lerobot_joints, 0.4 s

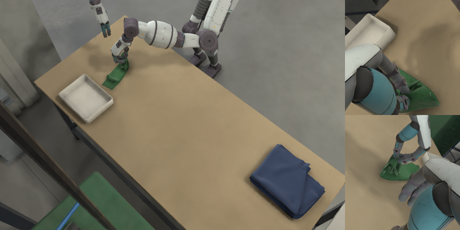R joints 72 43 -38 97 76 -76 -25, 759 -208 135, 0 -1 -100, 50 86 0, 50, tips 21 23 153, 30 93 154, 6 93 154. L joints 75 16 -43 87 34 -91 23, 814 2 89, -19 6 -98, -93 32 19, 0, tips 22 -52 151, 30 -71 154, 6 -71 152. Torso joints 452. Base. Camera 1520 1111 1677, -34 -35 -88, -68 73 -2
{"right_j1.pos": 72.2, "right_j2.pos": 43.4, "right_j3.pos": -37.6, "right_j4.pos": 96.8, "right_j5.pos": 75.9, "right_j6.pos": -76.3, "right_j7.pos": -25.2, "right_grip.pos": 42, "right_thumb_x.pos": 21.3, "right_thumb_y.pos": 22.6, "right_thumb_z.pos": 153.1, "right_index_x.pos": 29.9, "right_index_y.pos": 93.0, "right_index_z.pos": 154.4, "right_middle_x.pos": 5.9, "right_middle_y.pos": 93.4, "right_middle_z.pos": 154.3, "left_j1.pos": 75.5, "left_j2.pos": 15.7, "left_j3.pos": -42.6, "left_j4.pos": 87.2, "left_j5.pos": 34.4, "left_j6.pos": -90.5, "left_j7.pos": 23.4, "left_grip.pos": 0, "left_thumb_x.pos": 21.9, "left_thumb_y.pos": -51.9, "left_thumb_z.pos": 150.5, "left_index_x.pos": 30.1, "left_index_y.pos": -71.2, "left_index_z.pos": 153.5, "left_middle_x.pos": 5.9, "left_middle_y.pos": -71.2, "left_middle_z.pos": 152.0, "t1.pos": 452.2, "forward.pos": 0.0, "left.pos": 0.0, "turn_left.pos": 0.0}

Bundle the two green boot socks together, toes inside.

{"right_j1.pos": 72.2, "right_j2.pos": 43.4, "right_j3.pos": -37.6, "right_j4.pos": 96.8, "right_j5.pos": 75.9, "right_j6.pos": -76.3, "right_j7.pos": -25.2, "right_grip.pos": 42, "right_thumb_x.pos": 21.5, "right_thumb_y.pos": 22.5, "right_thumb_z.pos": 153.0, "right_index_x.pos": 29.9, "right_index_y.pos": 93.6, "right_index_z.pos": 154.4, "right_middle_x.pos": 5.2, "right_middle_y.pos": 93.6, "right_middle_z.pos": 154.4, "left_j1.pos": 77.5, "left_j2.pos": 13.6, "left_j3.pos": -43.0, "left_j4.pos": 83.5, "left_j5.pos": 33.0, "left_j6.pos": -93.8, "left_j7.pos": 26.6, "left_grip.pos": 0, "left_thumb_x.pos": 23.8, "left_thumb_y.pos": -64.5, "left_thumb_z.pos": 145.5, "left_index_x.pos": 29.5, "left_index_y.pos": -60.6, "left_index_z.pos": 149.7, "left_middle_x.pos": 6.1, "left_middle_y.pos": -70.4, "left_middle_z.pos": 151.6, "t1.pos": 452.2, "forward.pos": 0.0, "left.pos": 0.0, "turn_left.pos": 0.0}
